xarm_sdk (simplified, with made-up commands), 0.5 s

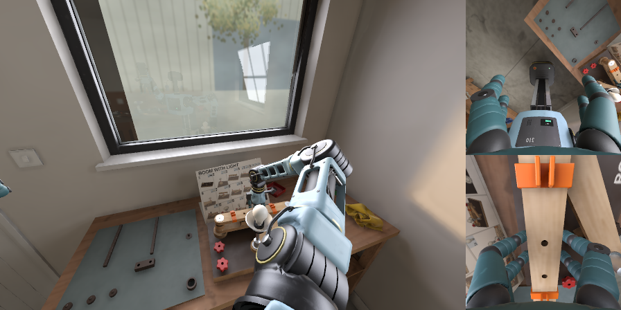R 253 -642 934, 0 0 -100, -66 75 0, 43, tips 19 -28 130, 19 31 131, -19 31 131, -19 -28 131. L 447 -22 1402, 0 0 -100, 0 -100 0, 112, tips 19 66 131, 19 -66 131, -19 -66 131, -19 66 131. Base. Camera 95 -85 1525, 41 -80 -44, -89 -46 0
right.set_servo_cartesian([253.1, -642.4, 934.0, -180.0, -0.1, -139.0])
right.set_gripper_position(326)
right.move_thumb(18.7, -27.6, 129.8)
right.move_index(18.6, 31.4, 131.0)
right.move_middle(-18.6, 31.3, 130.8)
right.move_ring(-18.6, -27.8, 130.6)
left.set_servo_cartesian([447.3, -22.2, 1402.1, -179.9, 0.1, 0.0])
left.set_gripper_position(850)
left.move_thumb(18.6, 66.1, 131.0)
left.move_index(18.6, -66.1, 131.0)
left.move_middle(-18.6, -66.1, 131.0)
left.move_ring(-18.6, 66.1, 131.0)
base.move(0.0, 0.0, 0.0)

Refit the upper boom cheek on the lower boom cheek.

right.set_servo_cartesian([252.8, -643.0, 923.0, -180.0, -0.1, -138.9])
right.set_gripper_position(212)
right.move_thumb(18.7, 2.3, 118.8)
right.move_index(18.6, -16.7, 105.0)
right.move_middle(-18.6, -16.3, 105.9)
right.move_ring(-18.6, 17.6, 105.6)
left.set_servo_cartesian([447.1, -22.1, 1402.2, -179.9, 0.0, 0.0])
base.move(-0.1, -0.1, 0.0)
